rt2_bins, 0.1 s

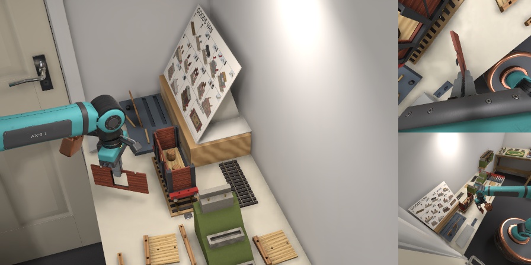R 643 19 117, 0 0 -100, -70 -71 0, 4. Base. Camera 353 -1095 1243, 34 67 -66, 87 -48 -4

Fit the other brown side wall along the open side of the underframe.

0 130 128 147 128 128 125 254 128 128 128
